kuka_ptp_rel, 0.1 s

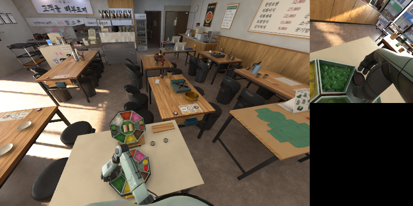R joints -72 9 87 37 -93 -84, 98 447 859, 0 -1 -100, -93 37 0, 49, tips 20 22 149, 31 90 150, 8 90 150, -13 49 79. Torso joints 773. Base. Head 38 40. Camera 97 52 1764, 60 47 -64, 61 -79 0

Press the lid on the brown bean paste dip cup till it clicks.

PTP_REL {A1 0.00, A2 0.00, A3 0.72, A4 0.03, A5 -0.57, A6 0.43}
GRIP(49.1)
